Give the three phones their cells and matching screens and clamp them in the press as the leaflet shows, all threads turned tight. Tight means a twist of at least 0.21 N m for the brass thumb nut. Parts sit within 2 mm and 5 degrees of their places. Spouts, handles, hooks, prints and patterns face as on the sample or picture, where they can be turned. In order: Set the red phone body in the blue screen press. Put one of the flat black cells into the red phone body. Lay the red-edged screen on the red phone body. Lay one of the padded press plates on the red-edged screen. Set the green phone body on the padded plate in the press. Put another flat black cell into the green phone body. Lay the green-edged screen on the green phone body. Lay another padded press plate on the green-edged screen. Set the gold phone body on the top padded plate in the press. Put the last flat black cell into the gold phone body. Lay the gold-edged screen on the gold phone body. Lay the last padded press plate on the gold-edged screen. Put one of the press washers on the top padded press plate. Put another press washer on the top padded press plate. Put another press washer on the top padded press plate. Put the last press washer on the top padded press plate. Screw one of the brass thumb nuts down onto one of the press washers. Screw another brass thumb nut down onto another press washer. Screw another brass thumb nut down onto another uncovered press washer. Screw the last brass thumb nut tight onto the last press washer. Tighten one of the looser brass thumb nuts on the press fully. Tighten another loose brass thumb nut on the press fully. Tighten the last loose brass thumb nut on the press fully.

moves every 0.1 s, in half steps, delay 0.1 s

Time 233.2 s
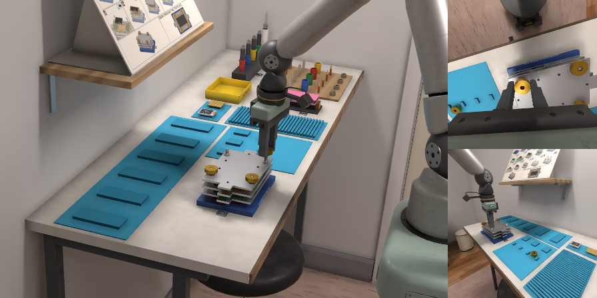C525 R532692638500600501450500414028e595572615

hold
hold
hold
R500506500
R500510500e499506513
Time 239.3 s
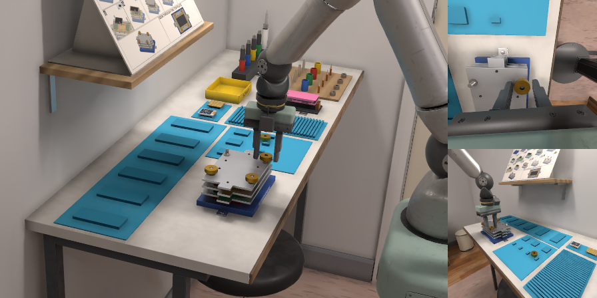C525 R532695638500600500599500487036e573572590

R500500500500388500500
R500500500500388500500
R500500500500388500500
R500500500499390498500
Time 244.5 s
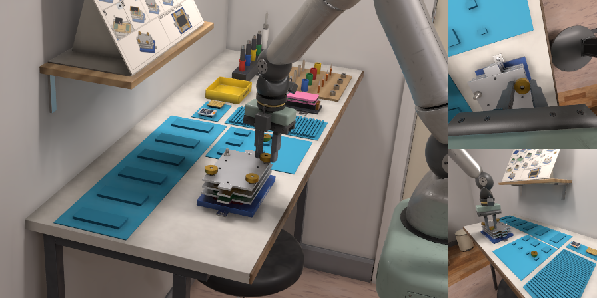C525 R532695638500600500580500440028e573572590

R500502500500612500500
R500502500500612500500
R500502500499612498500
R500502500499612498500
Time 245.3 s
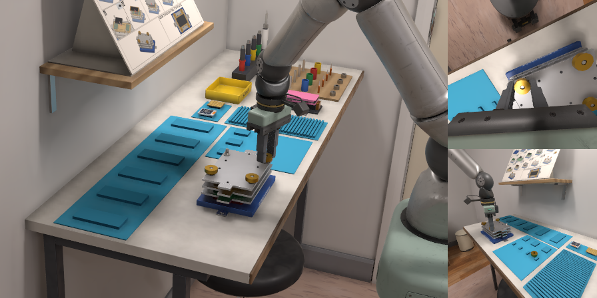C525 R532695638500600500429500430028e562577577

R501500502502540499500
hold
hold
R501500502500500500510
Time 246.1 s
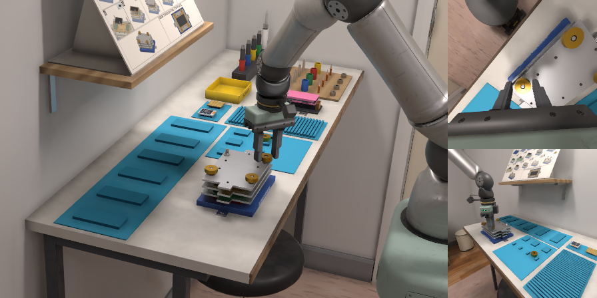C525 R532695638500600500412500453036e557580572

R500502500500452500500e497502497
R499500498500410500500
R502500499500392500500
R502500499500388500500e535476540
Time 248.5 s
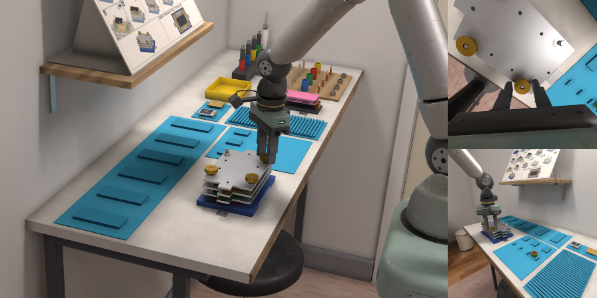C525 R532695638500600500449500586036e582571602

R500500500500388500500
R500500500500390500500
R500500500500390500500
R500500500500388500500
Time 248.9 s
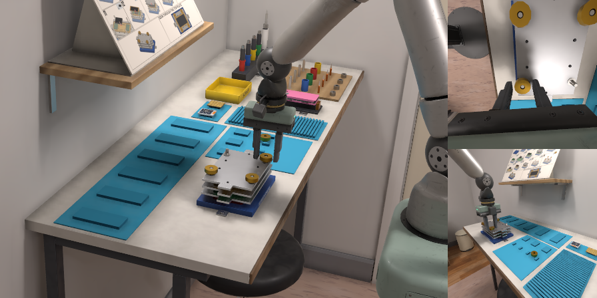C525 R532695638500600500402500518036e586571607

R500500500500388500500
R500500500500396500500
R500500500500436500500
hold
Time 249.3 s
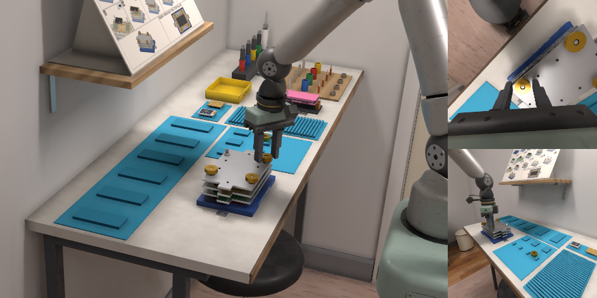C525 R532695638500600500418500443036e590572612

R500500500498498501500
hold
hold
R499502498500500500485
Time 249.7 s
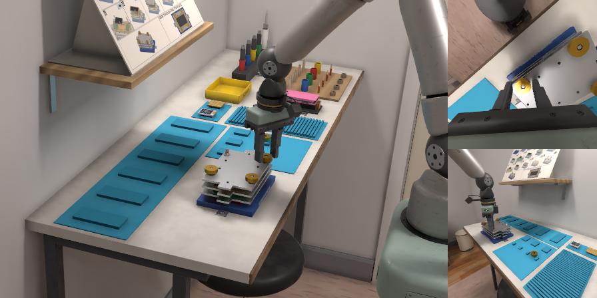C525 R532695638500600500420500440036e591573613

hold
hold
hold
R500500500500508500493
R502500499500548500504
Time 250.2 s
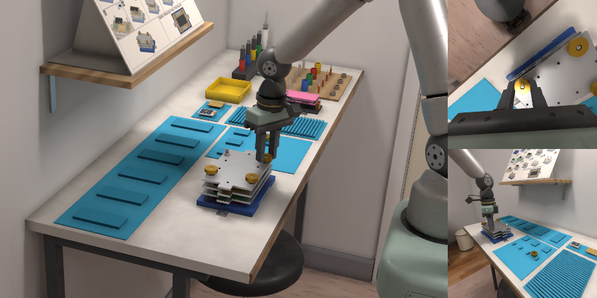C525 R532695638499600500420499440027e591573613

R502500499500590500500
R502502499499610498500
R502502499499614498500
R502502499499614498500
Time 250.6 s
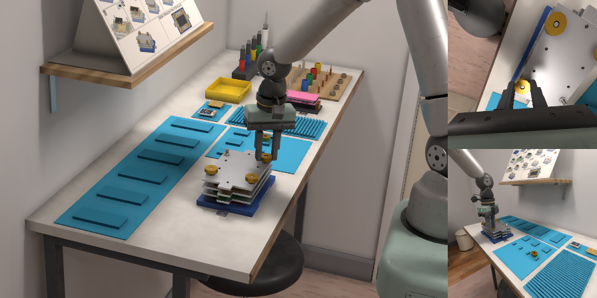C525 R532695638499600500400499492027e588572609

R502502499499614498500
R502502499499612498500
R502502499499612498500
R502502499499614498500
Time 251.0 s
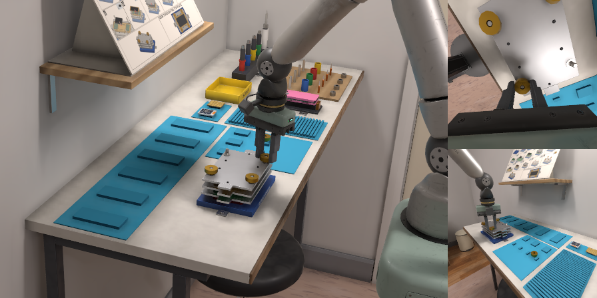C525 R532695638499600500429499571027e584571604

R502502499500614500500
R502502499500612500500
R502502499498612501500
R502502499498612501500
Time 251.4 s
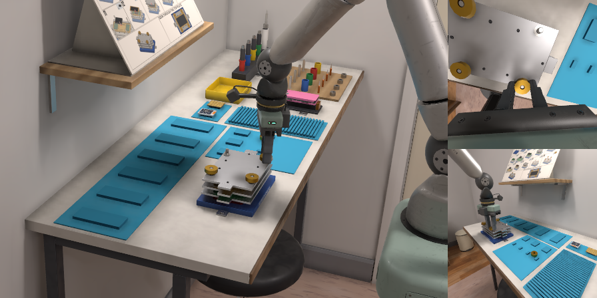C525 R532695638500600501508499600027e581571599

R502502499498612501500
R502502499498612501500
R502502499498614501500
R502502499500614500500
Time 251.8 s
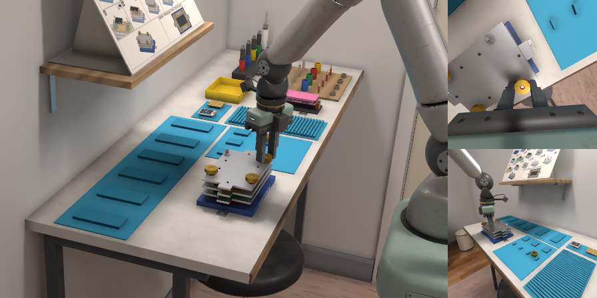C525 R532695638500600500581500559027e577571595

R502502499500612500500
R502502499498612501500
R502502499500612500500
R502502499500612500500
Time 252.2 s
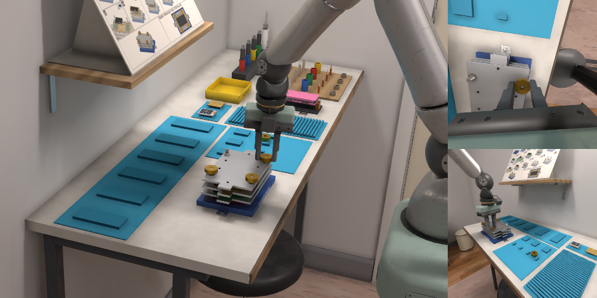C525 R532695638500600500597500477027e573572590

R502502499500614500500
R502502499500614500500
R502502499500612500500
R502502499500612500500
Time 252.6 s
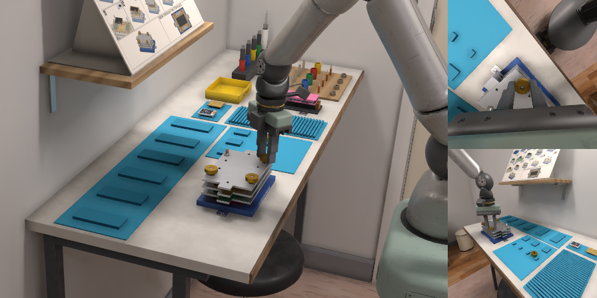C525 R532696638500600500546500411027e568574584

R502502499500614500500
R502502499500614500500e466522464
R502502499500612500500
R502502499498612501500
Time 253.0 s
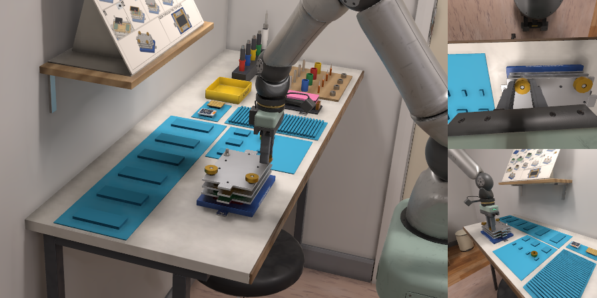C525 R532696638500600500462500407027e562577577

R502502499498604501500e462530465
R500500500500564500500
R500500500499522498500
hold
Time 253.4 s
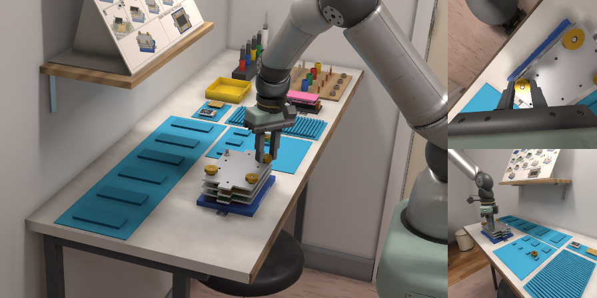C525 R532696638499600500411500454027e555582570

hold
R502500501500500500515
hold
R500500500
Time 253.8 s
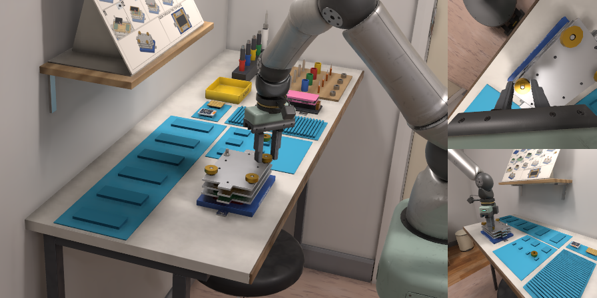C525 R532696638499600500411500455042e555582570

hold
R500498500500496500500
R500486500500472500500
R501474502500444500500
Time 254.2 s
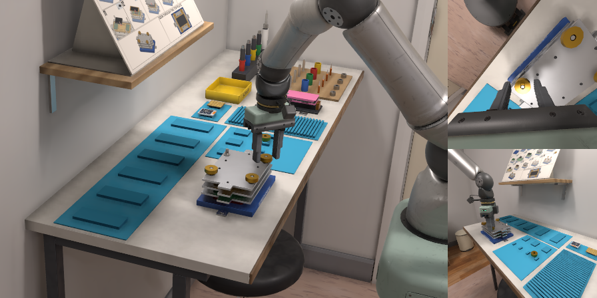C525 R532695638500600500412500452042e555582570

R502468508500416500500
R502472516500400500500
R501484529500392500500
R503498541500390500500
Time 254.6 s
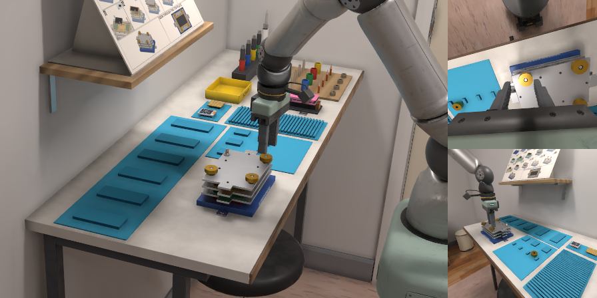C525 R532689641500600500461500408042e563576574

R503508549500392500500
R503512551500392500500
R503514551500390500500
R503514551500390500500
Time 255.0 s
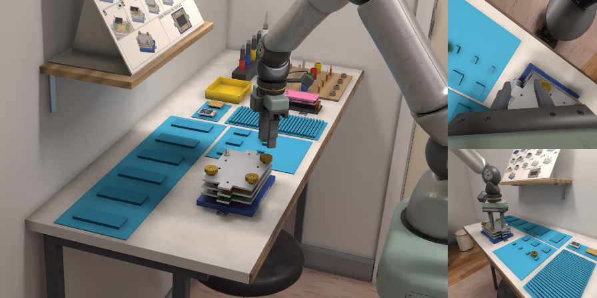C525 R533691651500600500542500409042e565576587

R504514553500392500500
R504514553501392502500
R506514552501390502500
R505512550500390500500
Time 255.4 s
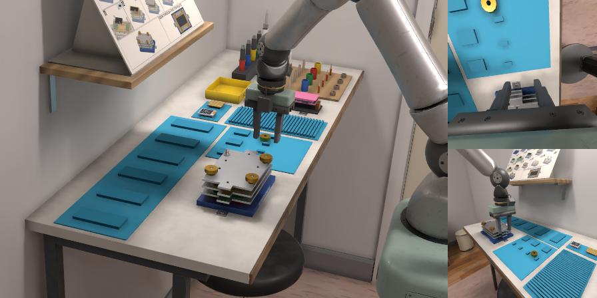C525 R534694663500600500596500470042e567578600

R503512551500390500500
R503514551500390500500
R504514553500392500500
R503514551500392500500
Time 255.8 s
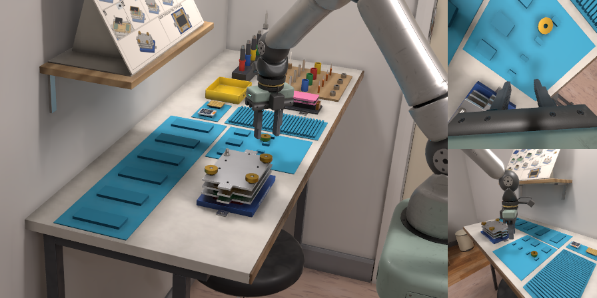C525 R534697674500600500586500552042e571582612

R503514551501390502500
R503514551501390502500
R506512552500392500500
R503514551500392500500
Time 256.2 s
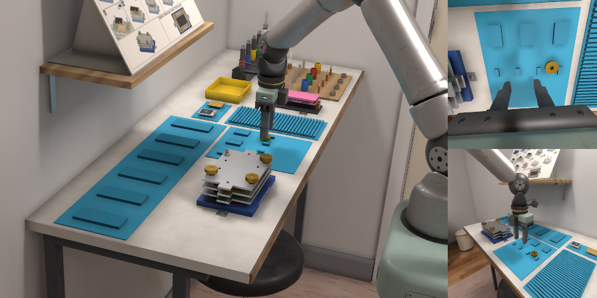C525 R535700686500600500519500598042e576587624

R503514551501392502500
R503512549502396501500
R503510541502414499500
R502508531500432500500
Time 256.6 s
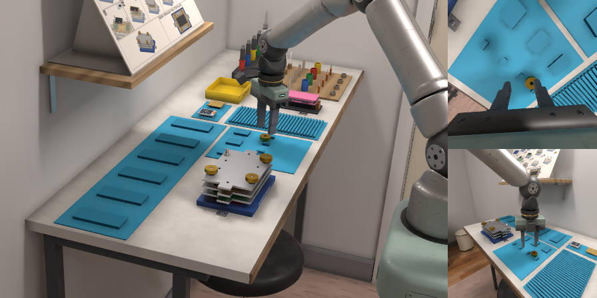C525 R536702697500600500443500583042e581593635

R502506524500450500500
R503504518500464500500
R500502508500480500500
hold
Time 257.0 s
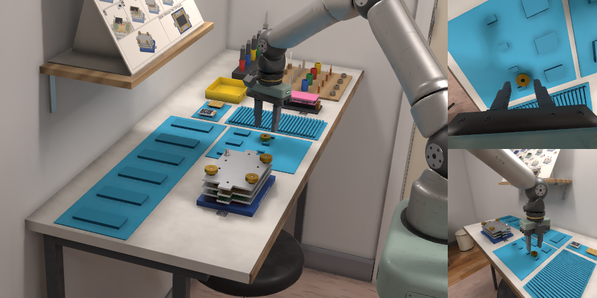C525 R536704702500600500419500558042e584598641

R500500500
hold
hold
R498514501
R498528501501500502500
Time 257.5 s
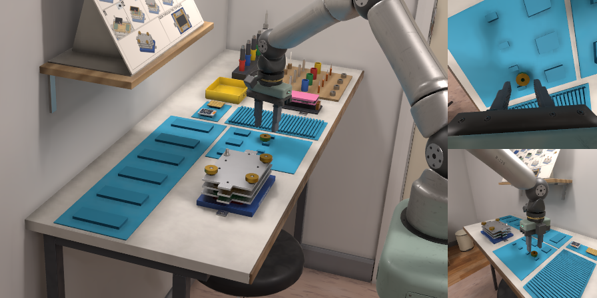C525 R536704702500600500418500557042e584598641

R498530501
R499526498
R499520498
R500514500
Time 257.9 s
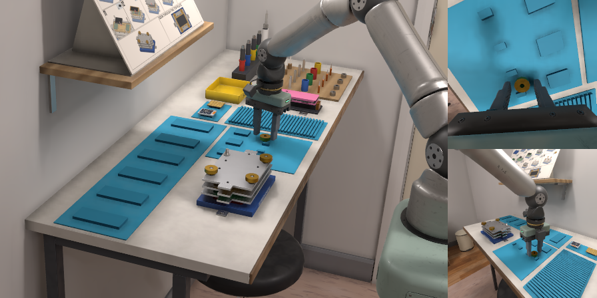C525 R536710702499600500418500557042e583601643

hold
R500502500
hold
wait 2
R500500500500500500479
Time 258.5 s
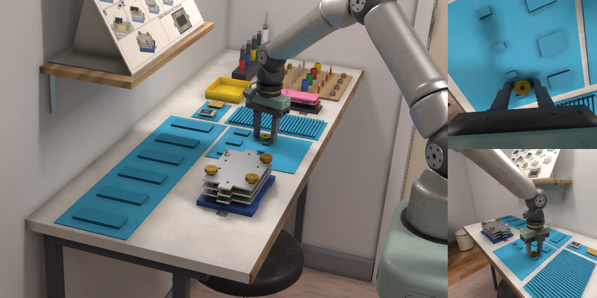C525 R536712702499600500418500557042e583602643

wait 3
R500500500500500500492
hold
hold
R499474498500498500500
R496448493500492500500
